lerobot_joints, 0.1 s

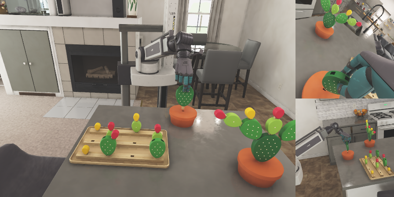R joints -12 109 40 -13 -74 21, 644 96 179, 0 1 -100, 99 -17 0, 14, tips 15 32 122, 23 60 122, 7 61 122, -8 28 65, -17 31 57. Torso joints 625. Base. Camera 1416 -187 507, -89 12 -43, 13 99 2
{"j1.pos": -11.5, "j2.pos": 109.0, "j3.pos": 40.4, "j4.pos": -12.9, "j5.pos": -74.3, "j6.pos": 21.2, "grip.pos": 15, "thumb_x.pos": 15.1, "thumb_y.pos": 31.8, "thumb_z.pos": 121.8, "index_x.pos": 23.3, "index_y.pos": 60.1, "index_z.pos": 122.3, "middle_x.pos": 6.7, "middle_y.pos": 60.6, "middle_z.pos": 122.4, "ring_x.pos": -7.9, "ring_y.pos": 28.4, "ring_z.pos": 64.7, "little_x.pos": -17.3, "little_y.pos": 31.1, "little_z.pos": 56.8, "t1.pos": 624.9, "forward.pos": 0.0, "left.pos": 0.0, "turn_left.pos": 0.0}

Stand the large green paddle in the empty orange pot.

{"j1.pos": -11.7, "j2.pos": 108.7, "j3.pos": 44.4, "j4.pos": -13.1, "j5.pos": -74.9, "j6.pos": 22.0, "grip.pos": 0, "thumb_x.pos": 16.2, "thumb_y.pos": 45.2, "thumb_z.pos": 117.3, "index_x.pos": 22.1, "index_y.pos": 53.0, "index_z.pos": 120.3, "middle_x.pos": 6.2, "middle_y.pos": 54.8, "middle_z.pos": 120.0, "ring_x.pos": -8.0, "ring_y.pos": 28.6, "ring_z.pos": 64.4, "little_x.pos": -16.7, "little_y.pos": 31.0, "little_z.pos": 57.8, "t1.pos": 624.9, "forward.pos": 0.0, "left.pos": -0.1, "turn_left.pos": 0.0}
